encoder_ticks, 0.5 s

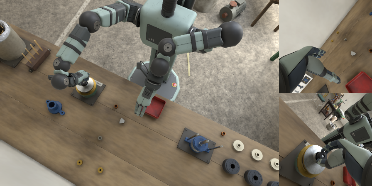R joints 122 9 5 54 -26 -107 -150, 519 -242 118, 0 0 -100, -100 9 0, 25, tips 15 20 104, 21 56 105, 6 58 105, -8 36 47. L joints 153 18 52 101 57 -19 -10, 519 105 244, 0 0 -100, -100 0 0, 81, tips 13 10 103, 18 -89 104, 3 -89 105, -11 -90 102. Torso joints 656. Base. Camera 765 198 994, -35 -16 -92, -47 88 3
3435,2155,2108,2658,1751,828,346,25,15,20,104,21,56,105,6,58,105,-8,36,47,3787,2257,2643,3194,2700,1834,1930,81,13,10,103,18,-89,104,3,-89,105,-11,-90,102,656,0,0,2048

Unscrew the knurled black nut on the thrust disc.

3518,2339,2249,2821,2026,1068,648,38,13,13,104,20,64,105,6,65,105,-8,34,52,3787,2257,2643,3194,2700,1834,1930,81,13,10,103,18,-89,104,3,-89,105,-11,-90,102,656,0,0,2048
